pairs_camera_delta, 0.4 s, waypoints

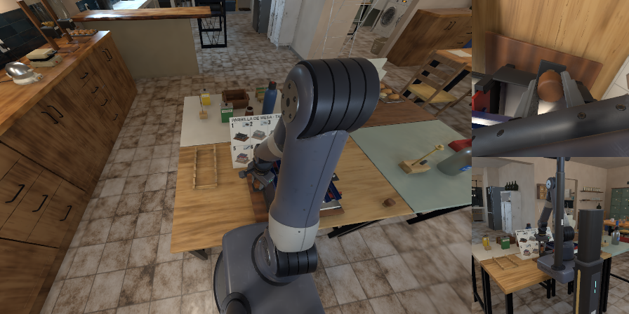R 101 123 725, -1 61 79, -65 -60 46, 34. Base. Head -8 52. Camera 793, 0 -61 -79

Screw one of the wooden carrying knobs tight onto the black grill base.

position x=+0 y=+0 z=+1 rotation rx=-0.1 ry=+19.3 rz=+24.7 grip=-34 | base forward=+0 left=+0 turn_left=+0.0 | head pan=+0.0 tilt=+0.1
